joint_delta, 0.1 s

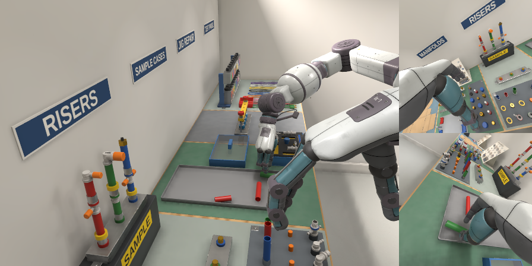R joints 130 79 -121 117 105 -46 -37, 567 -340 59, -3 -6 -100, 43 90 -7, 12, tips 21 35 154, 23 82 155, 9 54 93. L joints 89 70 -20 119 78 -106 35, 584 418 445, 0 0 -100, -100 0 0, 119, tips 22 14 152, 30 -130 154, 6 -130 154. Torso joints 458. Base. Camera 722 761 714, 9 -91 -41, -100 -7 -6

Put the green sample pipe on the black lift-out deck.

R495504498512487508510502t500498500i499501500m500500500 L500500500500500500500500 B500500500
